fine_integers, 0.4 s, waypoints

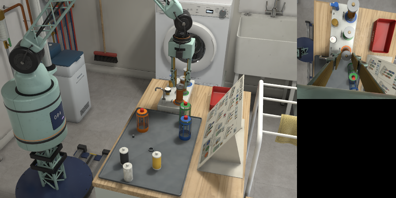R 762 227 164, 1 0 -100, 100 -1 1, 45. Base. Camera 1035 -1215 1035, -25 79 -55, 96 29 -2
76223,22702,16386,22277,22080,89,4481,0,0,0

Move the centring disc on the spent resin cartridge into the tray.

75459,18295,19386,22211,22142,30,3595,4,-67,-2
